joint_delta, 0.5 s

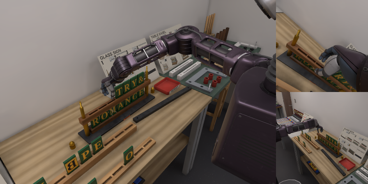R joints 97 24 -113 84 60 -59 81, 622 -74 216, 1 0 -100, 99 -12 1, 28, tips 13 19 105, 20 59 105, 6 60 105, -8 34 55, -19 34 49. Torso joints 798. Base. Camera 85 403 729, 50 -65 -58, -80 -60 -1

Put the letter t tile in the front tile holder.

R488580518392578580292501t500500500i500501500m500500500r500500500l500500499 B500500500
